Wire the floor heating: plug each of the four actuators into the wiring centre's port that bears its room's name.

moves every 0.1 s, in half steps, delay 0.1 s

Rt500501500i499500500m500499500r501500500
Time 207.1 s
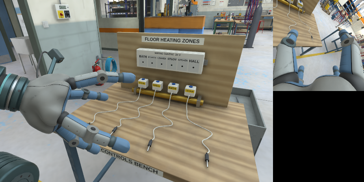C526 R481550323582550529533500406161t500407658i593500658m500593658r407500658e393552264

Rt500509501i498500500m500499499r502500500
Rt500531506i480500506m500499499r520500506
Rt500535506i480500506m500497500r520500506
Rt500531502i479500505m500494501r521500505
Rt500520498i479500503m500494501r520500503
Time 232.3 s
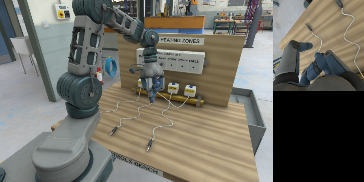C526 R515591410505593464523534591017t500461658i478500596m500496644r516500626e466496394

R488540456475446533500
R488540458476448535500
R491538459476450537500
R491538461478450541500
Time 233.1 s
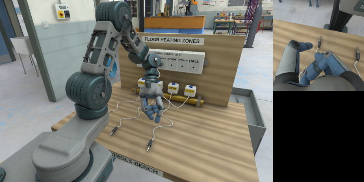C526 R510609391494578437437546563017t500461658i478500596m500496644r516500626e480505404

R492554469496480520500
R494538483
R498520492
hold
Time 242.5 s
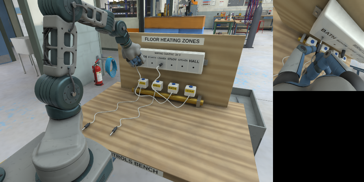C526 R502569478541580544574500433004t500478660i478500596m500501646r516500627e441494390

hold
hold
hold
hold
R506500511
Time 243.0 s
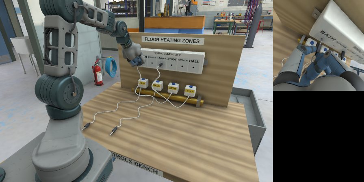C526 R503569478541580545574500433004t500478660i478500596m500501646r516500627e441494390

R509500520t500523488
R510500524
R511500526t500524488
R513502527
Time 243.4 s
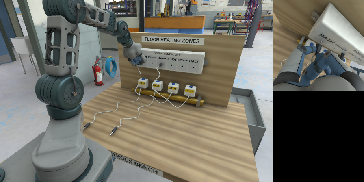C526 R504569481541580544574500433004t500478660i478500596m500501646r516500627e444495394

R514502531
R512502523
hold
hold
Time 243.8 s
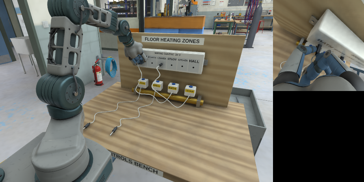C526 R505569484540580544574500433004t500479660i478500596m500502646r516500627e445496396

hold
R505502509
R501502504
R500500500
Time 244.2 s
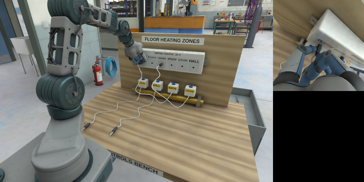C526 R505569484540580544574500433004t500479660i478500596m500502646r516500627e445496395

R499500496
R499500496
hold
hold
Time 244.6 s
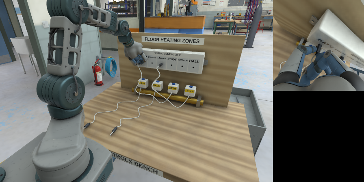C526 R505568484541580545574500433004t500479660i477500596m500502646r516500627e444495395

Rt500491498m500492497
hold
Rt500491497
Rt500490497m500494497
Rt500486500
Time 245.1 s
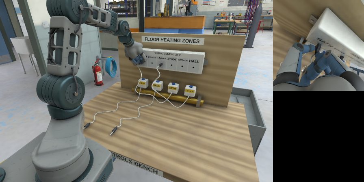C526 R505568483541580545574500433010t500470657i478500596m500498646r516500627e444495394

Rt500490501
Rt500495502m500494497
Rm500493496
Rm500493496
Rm500493496
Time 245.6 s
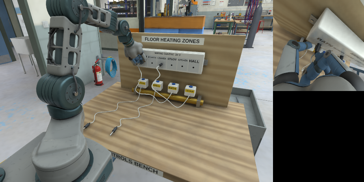C526 R505568483541580545574500433021t500458658i477500596m500497647r516500627e444495394

Rm500493496
hold
R496502499m500492496
R488494483
R477488463497498499500
R469492443485484494500t500501500
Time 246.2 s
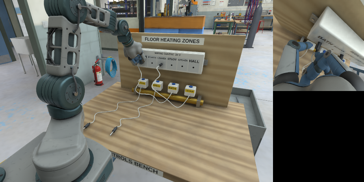C526 R503567479541580545574499433019t500458658i477500596m500496648r516500627e442494391

R468502433471470488500t500502500e469490462
R472510440460458488500e476494476
R473514450456454487500t500502499e489498493
R480516458453450490500
